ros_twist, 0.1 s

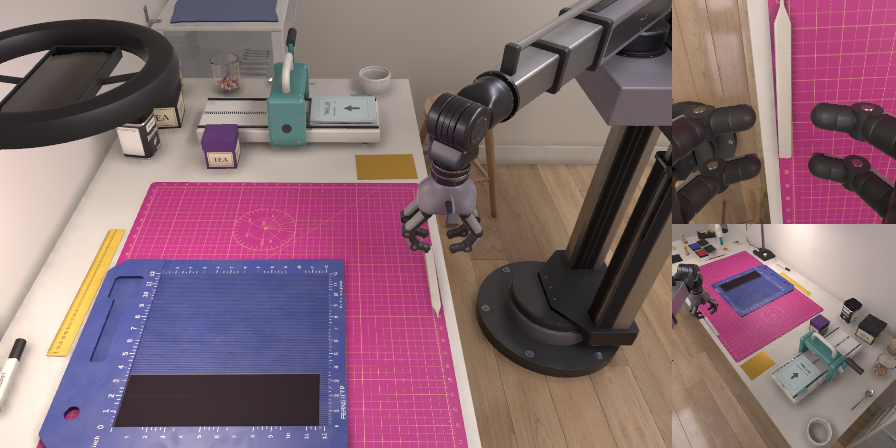R 546 543 91, 0 0 -100, 100 -2 0, 32, tips 18 -24 131, 18 24 130, -18 23 130, -18 -23 131. Camera 718 1256 754, 1 -76 -65, -100 -1 0

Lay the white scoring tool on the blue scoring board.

twist: {linear: {x: 0.000, y: 0.000, z: -0.097}, angular: {x: 0.00, y: 0.00, z: 0.00}}
gripper: {position: 0.031}
thumb: {thumb_x: 0.000, thumb_y: 0.000, thumb_z: 0.000}
index: {index_x: 0.000, index_y: 0.000, index_z: 0.000}
middle: {middle_x: 0.000, middle_y: 0.000, middle_z: 0.000}
ring: {ring_x: 0.000, ring_y: 0.000, ring_z: 0.000}
